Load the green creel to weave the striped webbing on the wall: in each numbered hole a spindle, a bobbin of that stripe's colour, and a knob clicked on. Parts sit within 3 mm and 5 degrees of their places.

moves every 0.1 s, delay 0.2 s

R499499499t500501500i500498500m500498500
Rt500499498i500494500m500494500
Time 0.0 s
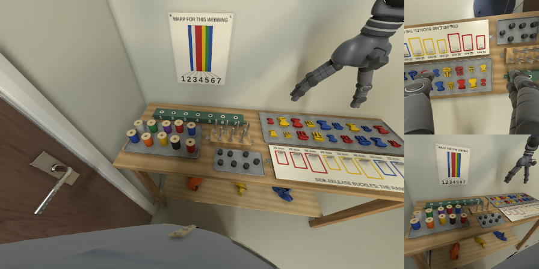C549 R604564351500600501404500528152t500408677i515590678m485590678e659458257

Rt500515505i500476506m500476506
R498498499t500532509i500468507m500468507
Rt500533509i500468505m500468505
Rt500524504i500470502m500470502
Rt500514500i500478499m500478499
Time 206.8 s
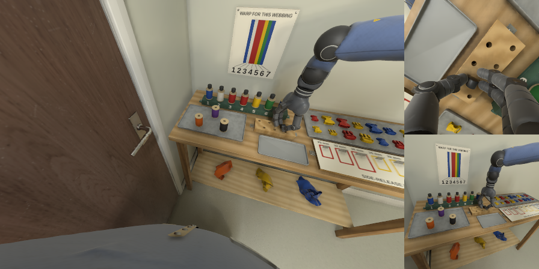C549 R599619372499600500471500596019t500481674i515520676m485526678e665497293

R500496499
R500493499
R500491498t500503500i500498500m500491498
R499491499t500500501i500500501m500497500
R498490500t500498501i500501501m500499500
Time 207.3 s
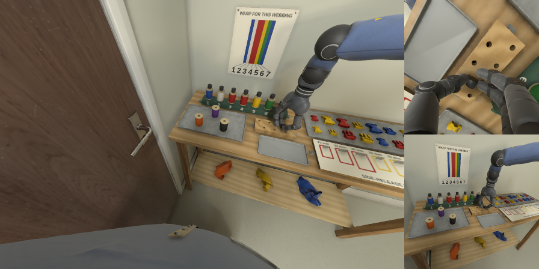C549 R599618372499600500471500596016t500481673i515519676m485522677e665496293

R498488500t500500501i500501501m500498500
R499486499e499493497
R499488499m500499500
Rt500502500i500499500m500498500
hold
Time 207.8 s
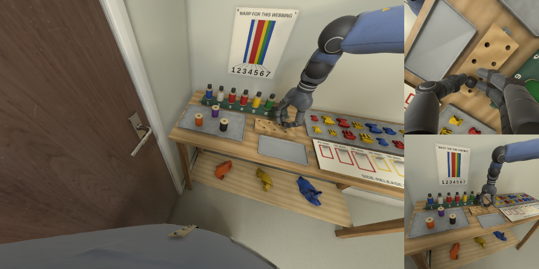C549 R599613372499600500471500596017t500480675i515519677m485521678e665494291

Rt500502499
Rt500502499i500499500m500497499
R500499499501500503500i500499500
R502499499502500509500
R504500499502500515500t500503499i500499500
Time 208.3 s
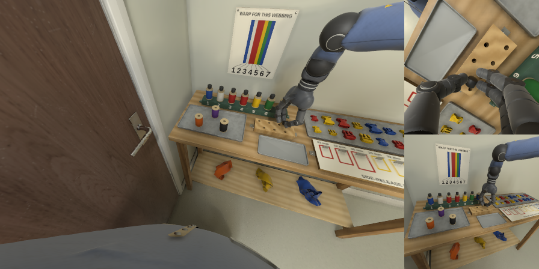C549 R599611372499600500471500596016t500481675i515518677m485521678e664493291

R505501499502500518500
R504501499502500519500i500498500m500496499
R503501500502500519500t500504499m500495499e525530469
R502500500502500519500t500505498i500497499m500494498
R502500499502501519500t500506498
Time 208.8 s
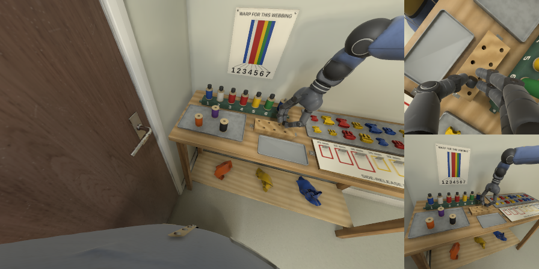C549 R600612372475597502473490596015t500482675i515517677m485521678e677505278

R503501499503501518500t500506498i500497499m500492498
R504502499503500519500
R503501499502500519500t500506498e513528478
R503501500502500519500t500506498i500498499m500491497
R502501499502500519500m500490497
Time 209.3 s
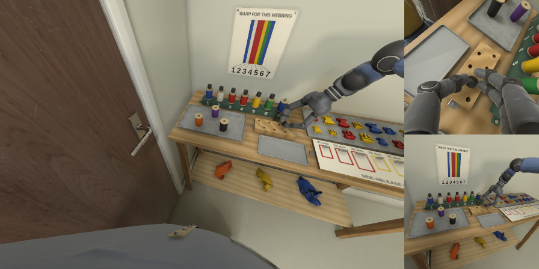C549 R601613372444583506478478595011t500483675i515513676m485521679e687520263

R503502499502501519500i500499500
R503502499503501518500
R503503499503501518500
R502503499502500518500
R502503499502500518500e504527491
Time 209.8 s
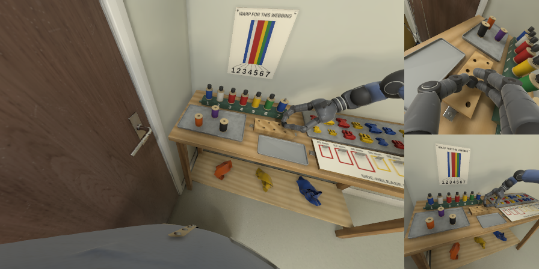C549 R602614372420559508487469594010t500484675i515512676m485521679e692534254

R502504499502500514500
R501506499
R498506500m500491497
R497505499t500502500i500503501m500493498
R498503499t500501500m500494498
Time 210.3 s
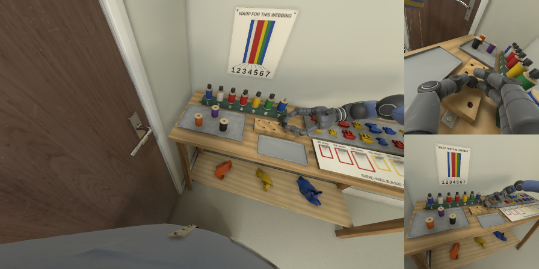C549 R604616372408537510495464593010t500484675i515512676m485521679e693545250

hold
Rm500495499
Rt500503499
hold
Rt500501499m500497499
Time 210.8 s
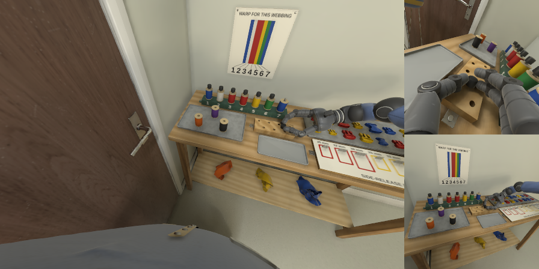C549 R603618372408537510495464593013t500482675i515514677m485521679e693546250

R499497500t500499500m500500499
Rt500498500i500502500m500502500
R499498499t500497500i500503500m500503500
Rt500496500i500505500m500504500
R499498499t500492501i500510501m500507500
